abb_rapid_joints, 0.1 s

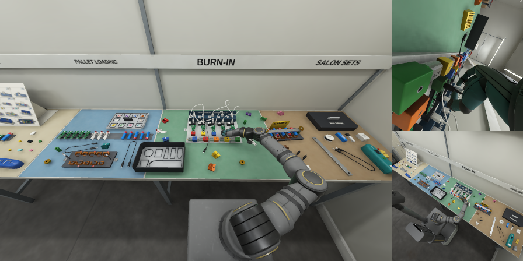R joints 69 93 76 83 -17 44 -161, 597 -31 57, 83 31 -46, -35 94 1, 10, tips 14 23 90, 14 55 92, 6 37 56. Torso joints 548. Base. Head 0 48. Camera 19 158 699, 67 0 -74, 0 -100 0
MoveAbsJ [69.3,93.1,76.3,83.4,-17.2,44.3,-161.1], vmax, fine, tool0;
g_MoveTo 9.8;
Set_thumb [13.9,23.3,90.2];
Set_index [14.5,54.7,91.6];
Set_middle [5.6,36.7,56.1];
Set_torso [548.3];
Set_base [0.0,0.0,0.0];
Set_head [0.0,48.1];

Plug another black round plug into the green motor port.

MoveAbsJ [73.3,87.1,77.3,89.4,-15.7,43.9,-155.3], vmax, fine, tool0;
g_MoveTo 9.9;
Set_thumb [14.0,23.6,90.2];
Set_index [13.8,55.3,91.1];
Set_middle [5.6,36.7,61.1];
Set_base [0.1,-0.1,0.0];
